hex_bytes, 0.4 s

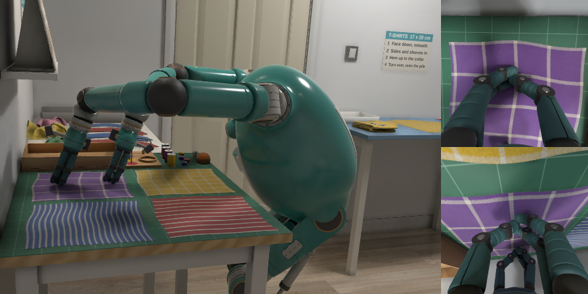R -290 392 1271, -33 93 -18, 32 -7 -94, 0, tips 0 0 142, 12 8 144, -12 2 146. L -424 393 1234, -34 92 -18, -31 7 95, 0, tips 0 -2 142, 12 -2 146, -12 -12 144. Base. Camera 412, 1 22 98, 100 -6 0

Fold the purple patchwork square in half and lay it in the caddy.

7F07FB7EC80781D8026C980062B81680096080C8009C280A8117FE7E17F67C78016728009F580D8006248038006D580B800800800
